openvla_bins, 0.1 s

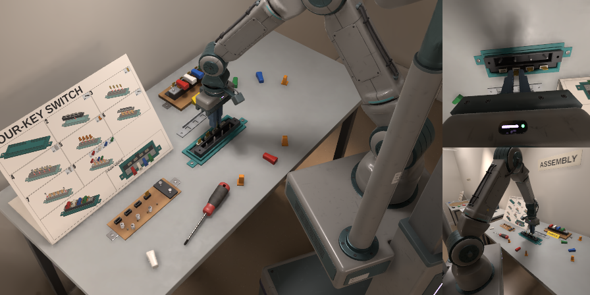R -17 -74 1437, -1 67 74, -66 56 -51, 11. Base. Camera 1076, 1 -67 -75

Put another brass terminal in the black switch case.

128 129 129 128 128 128 0 128 128 128
